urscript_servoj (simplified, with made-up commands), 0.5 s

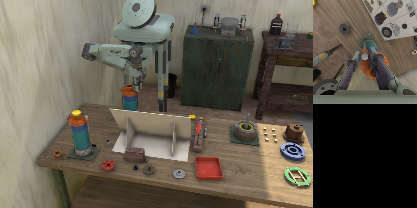R joints 69 115 -48 137 -43 96 24, 450 58 287, 0 0 -100, 82 -57 0, 25. Torso joints 618. Base. Camera 1956 509 1142, -83 -18 -53, -21 98 0
servoj([1.2106, 1.9998, -0.8457, 2.3867, -0.7525, 1.6785, 0.4256])
rq_move(202)
set_torso([0.618])
set_base([0.000, 0.000, 0.0000])

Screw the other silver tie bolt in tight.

servoj([1.0884, 1.8773, -0.8225, 2.3880, -0.7948, 1.7940, 0.0698])
